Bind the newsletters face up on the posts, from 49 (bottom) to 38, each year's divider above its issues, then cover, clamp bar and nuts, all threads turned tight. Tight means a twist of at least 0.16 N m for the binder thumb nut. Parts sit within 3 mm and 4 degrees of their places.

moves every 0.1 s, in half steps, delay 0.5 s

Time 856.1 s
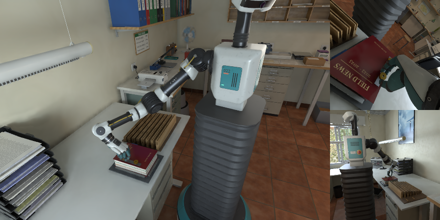C530 R432688442500600500596500472018t515529624i524562626m506562625r490540565l479539558e477614470

R503496501498602501500t503521493r500501497l500500498
R503496501498592501500
R502496499498584501500
R502496499498580501500t505521493i497488496r499501499l500501499
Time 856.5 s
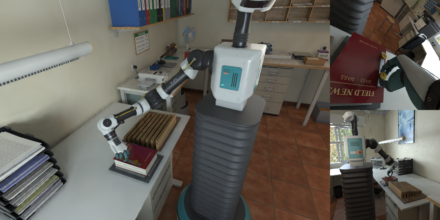C530 R431688442499600501571501429017t515530624i525562626m506562625r491540561l479540554e480618491

R502496499500576500500
R502496499499576503500
R502496499499576503500r500501499l500501499
R503496498499576503500
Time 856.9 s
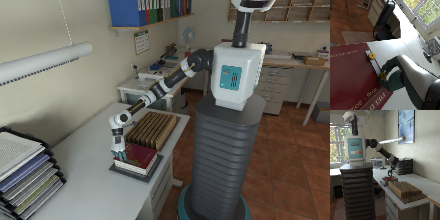C530 R432688442500600501510501400017t514530624i525561626m506562625r491541558l479540552e485615514

R502496499501582502500
R502496499503594501500
R502496499501604502500
R502496499501610502500
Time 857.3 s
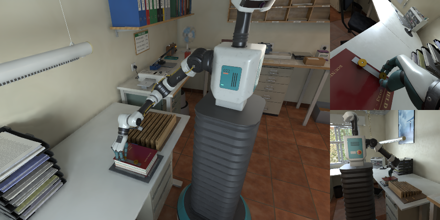C530 R431688442501600500459501409017t515529624i524562626m506562625r490542557l479541551e492617521

R502496499501612502500
R502496499503614501500
R502496499503614501500
R502496499503614501500
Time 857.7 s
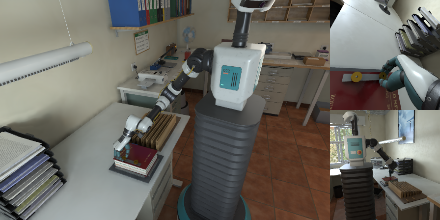C530 R432688442501600500417501444017t515530624i524562626m506562625r490542556l478542551e503627517

R502496499503612501500
R502494499503612498500
R502494499503612498500
R502494499503614498500
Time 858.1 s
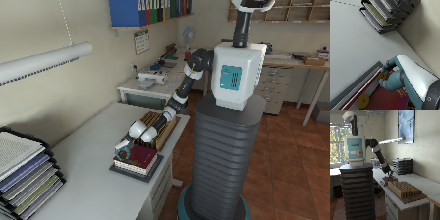C530 R432688442500600499401501514017t515530624i524562626m506562625r490542556l478542551e511638499

R502494499503604501500
R502494499502582499500
R503494501502554499500
R503494501502528499500
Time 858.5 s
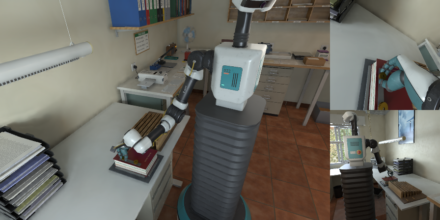C530 R432688442500600499438501578017t515529624i524562626m506561625r490542556l478542551e508638477

hold
Rt504520494m500491496r500501500
Rt503515496i498490496m500494497
hold
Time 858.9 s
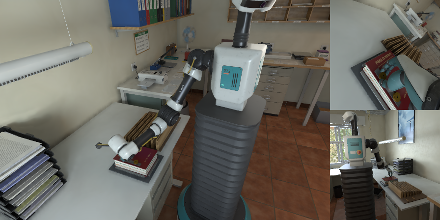C530 R432688442500600500501500600017t515529624i524562626m506562625r490542556l478542551e498630462

hold
R500494500i498490497
hold
hold
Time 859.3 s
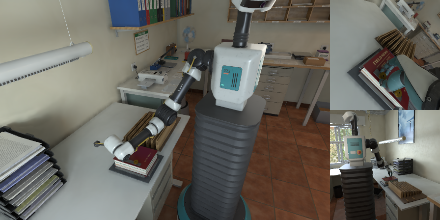C530 R432688442500600500513500599017t515529624i524562626m507562625r490543556l478542551e496628459

R500494500500498500500t502510498i498494499m500496499
Rt500502500i500499500m500499500
R500496500500492500500t500498500i500502500m500502500
R500496500498486501500t500496499i500503499m500504499
R502498499500468500500t501494499i500508499m500507499r500499501l500499501
R503498501500452500500t500495500m500507500r500500503
R504498500500424500500t500498500i500504500m500504500r500499504l500499504
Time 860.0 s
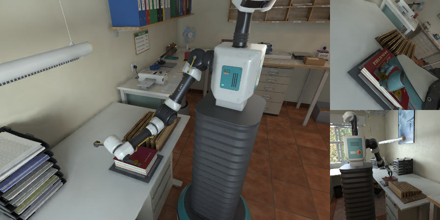C530 R432688442500600500512500599019t515529625i524562626m507562625r490543556l478542551e496628459

R503496501498402501500t500501500m500501500r500498507l500499504
R504496502500390500500i499500500l501499506
R502496503501388502500r500499504
R501498502501388502500r500500502l501499504
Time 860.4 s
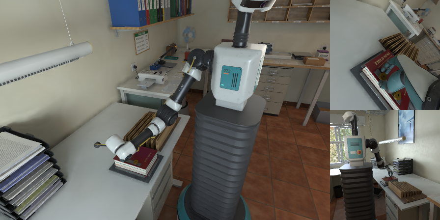C530 R431688442500600500498500600029t515524624i524568625m507568625r490542557l478541551e497629461

R502498499498388501500r500500502l500500502
R502498499497388499500l500500501
R502496499497386499500
R502496499500386500500
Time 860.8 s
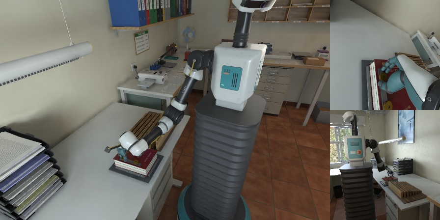C530 R431688442501600500438500578032t515523624i524570625m507571625r490540564l478540557e506637474

R501498497498388501500
R501498497497394499500
R501496497497400499500
R501496497499410498500
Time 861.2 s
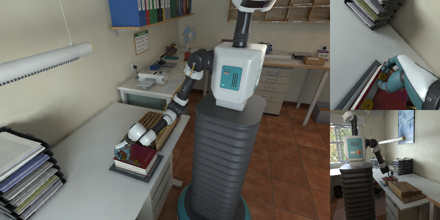C530 R431688442500600501401500513032t515524624i523570625m507571625r490540566l479539559e511638495

R500496500499420498500
R500496500499426498500
R500498500499426498500
R499498498499426498500
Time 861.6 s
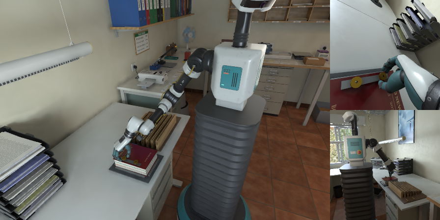C530 R431688442500600501418500443032t515524624i523570625m507571625r490540566l479539559e504629515

R499496498499426498500
R501494497501422497500
R501494497501414497500
R502494496501406497500
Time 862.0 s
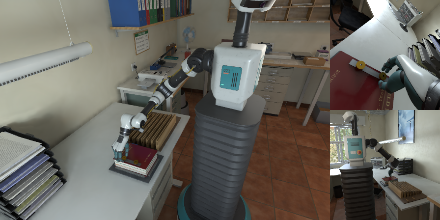C530 R432688442499600501460500408032t515524624i523570625m507571625r490540566l479539559e494619521

R502496499499398498500
R503496498501392497500
R503496498501390497500
R505494497502394496500
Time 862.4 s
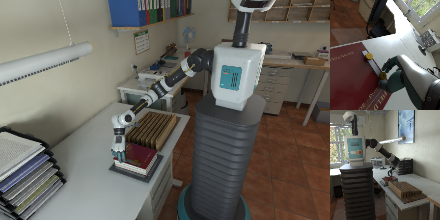C530 R431688442499600501511501401032t515524624i523570625m507571625r490540566l479539559e486615516

R508492498502412496500
R510490497503436498500
R507492500502466499500
R506494503502486499500
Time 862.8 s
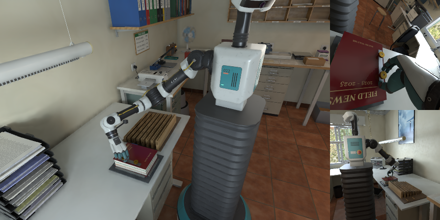C530 R431688442498600500571501430032t515524624i523570625m507570625r490540566l479539559e480618495

hold
hold
hold
hold
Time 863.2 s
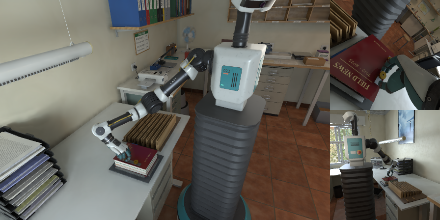C530 R431688441500600499597500476032t515524624i523570625m507570625r490540566l479539559e477614470

hold
R507494500
hold
R506494503
hold
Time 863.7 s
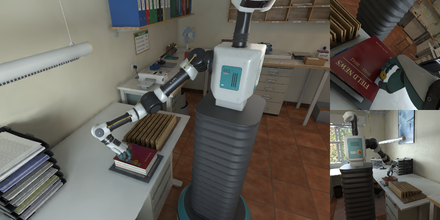C530 R431688441500600500598500479032t515524624i523570625m507570625r490540566l479539559e476612466

hold
hold
Rt500504500i500495500m500496500
hold
R505496501500502500500i500495500m500496500
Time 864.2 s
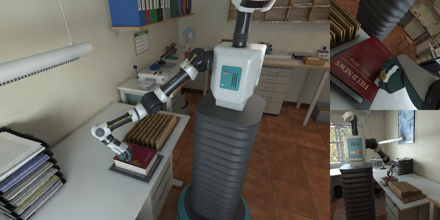C530 R432688441500600500598500479032t515524624i523570625m507570625r490540566l479539559e477613467

Rt499503500i500495500m500496500
R505496501500502500500t499498500i500495500m500496500
R503494501501504502500i500497500m500496500
R503494501501510502500i500501500m500495500
R503494501498518501500m500495500
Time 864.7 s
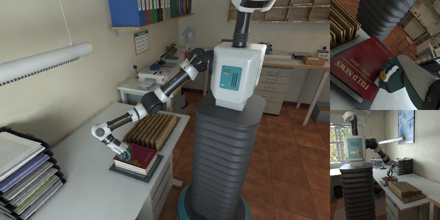C530 R432688441500600500598500479026t516526624i523567625m507568625r490540566l479539559e477613467

R503496501498536501500t501508499i499494499m499497499r500500499
R503498501500558500500t502516496i499490497m499494496r500500497l500500497
R502498503500582500500t502521494i498487496m499492495l501500497
R502496503498600501500r500500497
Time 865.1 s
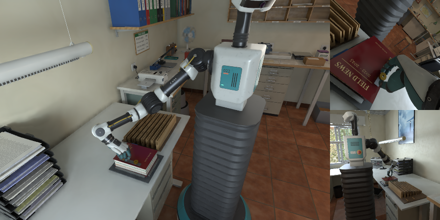C530 R432688441500600500597500477023t515525624i524563626m507563625r490540566l479539559e477614468

R504494502498612501500t503519494i498487496m500492497r500500497l501501498
R504494502498612501500l500500498
R503496501498602501500t505519495r500500497l500500498
R503496501498592501500r500500497l500500498
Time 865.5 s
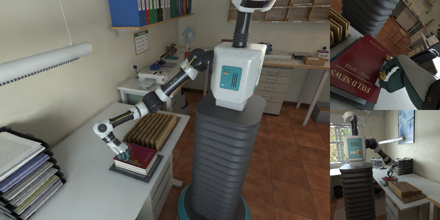C530 R432688441500600501590500456019t514528624i524562626m506561625r490540565l479539559e478616477

R504496500498584501500
R504496500498580501500r499501497l500501498
R504496500498578501500
R503496498498576501500
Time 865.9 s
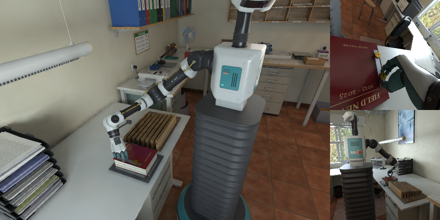C530 R431688442500600501541501409017t513529623i524562626m506561625r490540561l479540555e482617505

R503496498498576501500t506519494r500501499l500501499
R503496498498578501500
R503496498500584500500
R503496498501592502500r500502499
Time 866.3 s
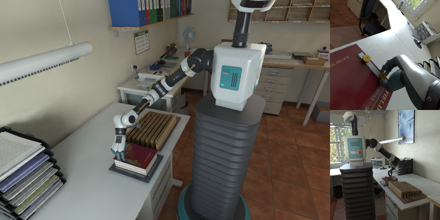C530 R431688442500600501483501401017t513529624i525561626m506561625r490540558l479540553e488615519

R503496498501604502500
R503496498501610502500
R503496498501614502500
R503496498501612502500
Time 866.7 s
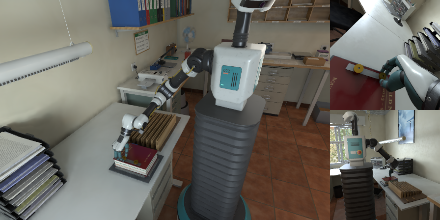C530 R431688442500600500437500422017t513529624i525561626m506561625r490542556l478541551e497622521

R502496496501614502500
R501496497502612499500
R501496497502612499500
R501496497502614499500
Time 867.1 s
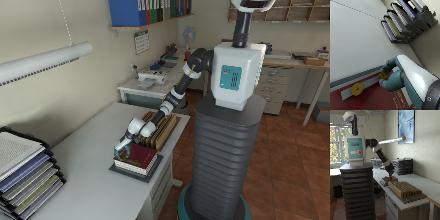C530 R431688442501600500403501478017t514529624i525562626m506561625r490543556l478542551e508633509

R502496496503614501500
R502494496503612501500t506520493i497487495
R502494499502602499500
R502494499502582499500
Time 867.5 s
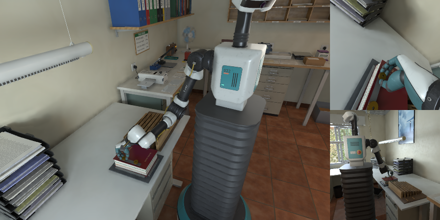C530 R432688442500600499413501550017t514529624i525561626m506561625r490543556l478542551e511639487

R502494499500554500500
R502494499500528500500
R502494499500510500500
hold
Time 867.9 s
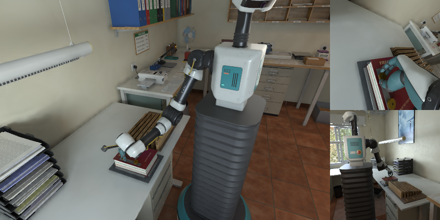C530 R432688442500600500471500596017t515529624i525561626m506561625r490543556l478542551e503634468

hold
Rt502512497i498492498m500495499
R502496499500498500500t500502500i500499500m500499500
R502496499500492500500t500498500i500502500m500502500
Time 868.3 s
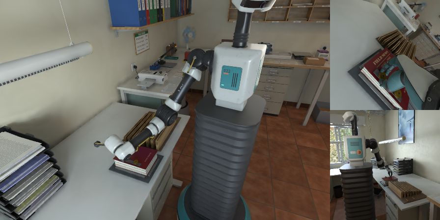C530 R432688442500600500512500599017t516529624i524561626m506561625r490543556l478542551e496628460

R502496499500484500500t500496499i500503499m500503499
R502496499500470500500t500494499i500508499m500507499r500499501l500499501
R501498502500452500500t500495500i499508499m500508499r500499502l500499504
R503498501498424501500t500499501i500505500m500507500r500498506l500499503
R504498502498402501500i500501500m500502501r500499504l501499506
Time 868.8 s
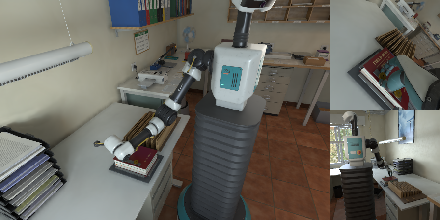C530 R432688442500600500512500599019t516528624i524562626m506561626r490543556l478542551e496628459

R504496502500390500500r500499507l501499504
R503496501501388502500i500499500r500499505l501499504
R500496500501388502500r500499503
R500498500500388500500r500500502
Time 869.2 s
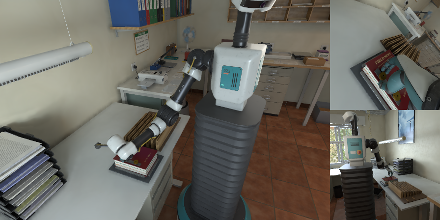C530 R432688442500600500493500600031t515523623i524570625m506568624r490542557l478541553e499631462

R502498499500388500500t499500500
R502498499497388499500
R502498499497388499500
R502496499497388499500
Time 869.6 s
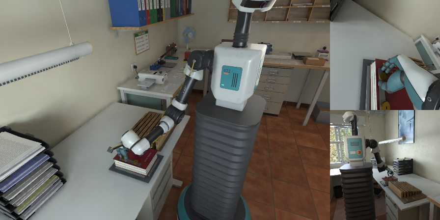C530 R432688442500600500430500572032t516524624i524571625m506570625r490541564l479539558e509638479

R502496499497394499500
R502496499499402498500
R501498497499410498500
R501498497497420499500
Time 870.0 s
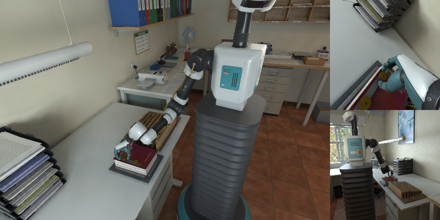C530 R432688442500600501400500504032t515524624i524570625m506570625r490540566l479539559e511637501

R499498498499426498500
R498496501499428498500
R498496501499426498500
R500496500499426498500
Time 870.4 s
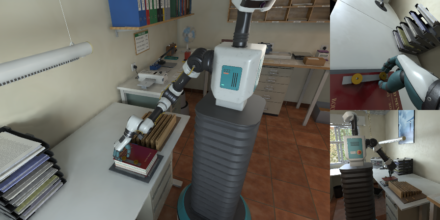C530 R432688442500600501423501436032t515524624i524570625m506570625r490540566l479539559e501626518

R501496497501422497500
R501494497501414497500
R502494496501406497500
R501494497499398498500
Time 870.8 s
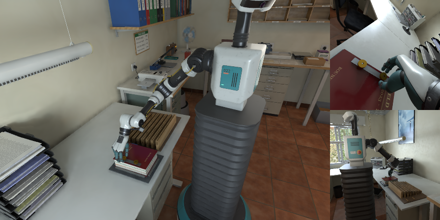C530 R432688442499600501466501406032t515524624i524570625m506570625r490540566l479539559e491617521

R503496498501392497500
R503496498501390497500
R505494497501394497500
R508492498502412496500
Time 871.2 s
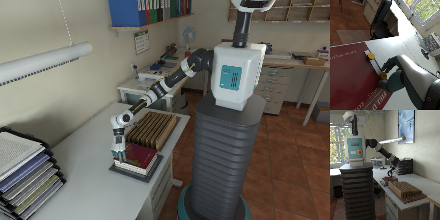C530 R432688442499600501518501402032t515524624i524570625m506570625r490540566l479539559e484616512

R509492499503438498500
R507492500503468498500
R506492503502486499500
hold
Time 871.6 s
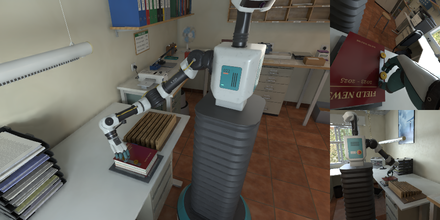C530 R431689442499600500577501437031t515524624i524570625m506570625r490540566l479539559e479618488

hold
hold
hold
R504496500501502502500t500505500i500496500m500495500
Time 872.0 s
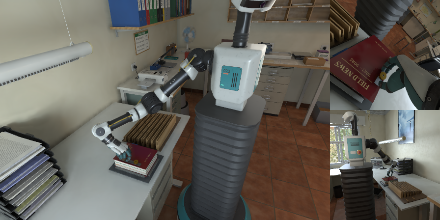C530 R431688441500600499597500478031t515524624i524570625m506570625r490540566l479539559e477613468

hold
R504496502500502500500t500505500i500496500m500495500
R504494502500502500500t500499500i500496500m500495500
Rt500499500i500496500m500495500
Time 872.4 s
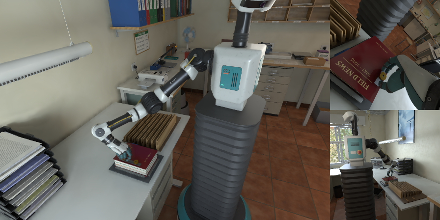C530 R432688442500600500598500479031t515524624i524570625m506570625r490540566l479539559e477613467

R505496501500504500500i500496500m500495500
R503496501500510500500i500495500m500500499
R503496501500520500500t501506499i499499500m500497499
R503496501500536500500t502514497i499495498m500494497r500500497l500500498
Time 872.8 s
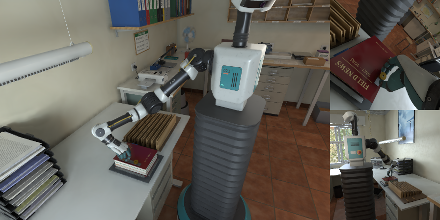C530 R432688441500600500598500478023t515528625i524566625m506565625r490540566l479539559e477613467

R503496501498556501500t502521494i498491497m500489496
R501496502499582503500t502521493i498490496m499489495r500500497l501500497
R503496501499600503500t502521493i498489496m499488495r500500497
R504494502498610501500l501501497
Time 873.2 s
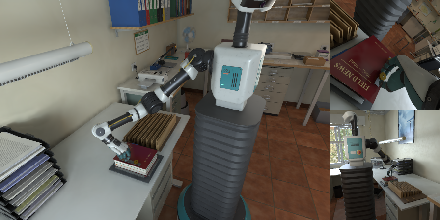C530 R432688441500600500596500474021t514526625i524563626m506562626r490540566l479539559e477614468

R504494500497610499500r500500497
R503496501497600499500r500500497l500500498
R503496498498592501500i498489497l500500498
R503496498498584501500r500501497l500500498
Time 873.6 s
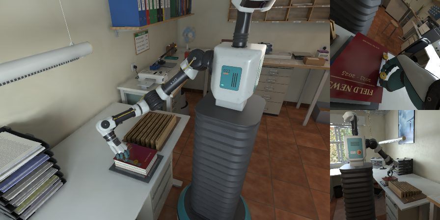C530 R431688442499600501577501436017t515530624i524563625m506561625r490540563l479539557e479618483

R503496498498580501500
R502496499498576501500
R503496498498574501500r499501499l500501499
R503496498501576502500
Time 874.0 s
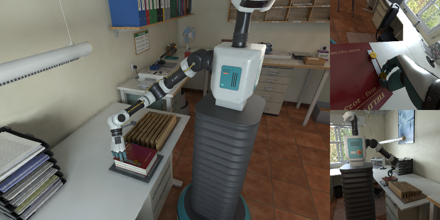C530 R431688442500600501517501402017t514530624i524562625m506561625r491540560l479540554e483616510

R503496498501576502500
R502496499501582502500r500501499l500501499
R502496499501594502500
R502496499501604502500
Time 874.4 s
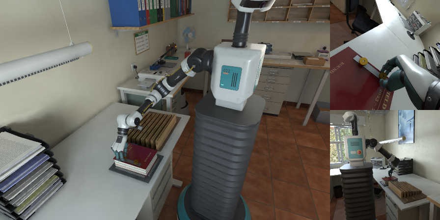C530 R431688442501600500465500406017t514530624i524562625m506561625r491541557l479540552e490616520

R502496499501610502500
R502496499501612502500
R502496499503614501500
R502496499503612501500
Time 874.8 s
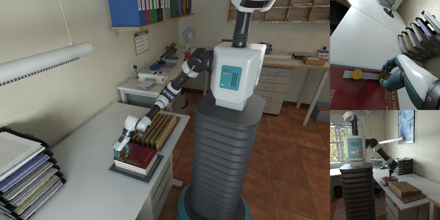C530 R431688442501600500422501437017t514530624i524562625m506561625r490542556l478541551e500624519

R501496497503612501500
R502494499503612501500
R502494499503614501500
R502494499502612499500
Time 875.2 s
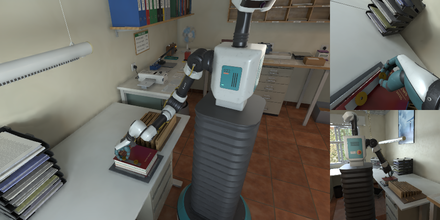C530 R432688442500600499400501506017t514529624i524562625m506561625r490543556l478542551e510636504

R502494499502612499500
R502494499502604499500
R502494499502580499500
R502494499502554499500
